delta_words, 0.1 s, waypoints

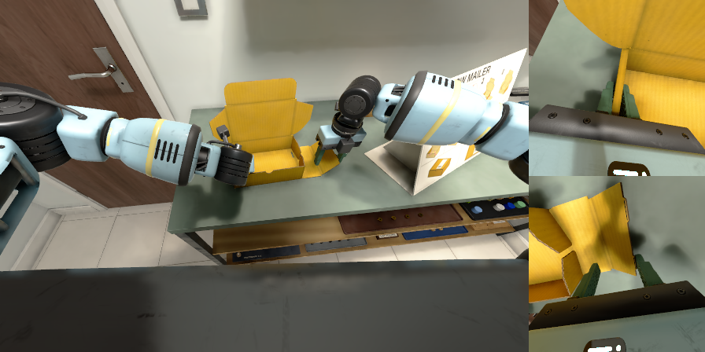R 200 425 357, -3 100 0, 99 3 16, 63. L -104 445 360, -19 74 64, 98 12 16, 14. Base. Head -1 55. Camera 469, 0 82 57, 100 0 0

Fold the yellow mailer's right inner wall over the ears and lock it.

R left 15 up 5 tipright 1 close 2 L left 1 down 16 away 2 tipaway 2 ccw 1 tipleft 2 close 4 B500501501 E500500
